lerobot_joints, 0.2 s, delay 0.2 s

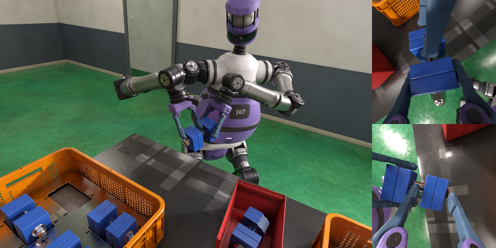R joints 52 75 -31 116 -81 91 19, 431 -345 205, 22 34 -91, 36 -90 -25, 62. L joints 78 -20 -68 75 -120 83 21, 408 -271 188, 19 -47 -86, -92 -38 0, 76. Torso joints 78. Camera 1124 -555 622, -85 23 -48, 23 97 6
{"right_j1.pos": 52.1, "right_j2.pos": 74.6, "right_j3.pos": -31.4, "right_j4.pos": 116.0, "right_j5.pos": -80.8, "right_j6.pos": 90.9, "right_j7.pos": 18.9, "right_grip.pos": 62, "left_j1.pos": 77.6, "left_j2.pos": -20.2, "left_j3.pos": -68.3, "left_j4.pos": 75.5, "left_j5.pos": -120.2, "left_j6.pos": 82.6, "left_j7.pos": 20.8, "left_grip.pos": 76, "t1.pos": 77.6}

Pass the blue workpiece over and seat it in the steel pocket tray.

{"right_j1.pos": 51.5, "right_j2.pos": 74.5, "right_j3.pos": -31.8, "right_j4.pos": 116.2, "right_j5.pos": -81.4, "right_j6.pos": 90.2, "right_j7.pos": 19.0, "right_grip.pos": 62, "left_j1.pos": 77.6, "left_j2.pos": -20.1, "left_j3.pos": -68.2, "left_j4.pos": 75.8, "left_j5.pos": -120.2, "left_j6.pos": 82.6, "left_j7.pos": 20.9, "left_grip.pos": 66, "t1.pos": 77.8}
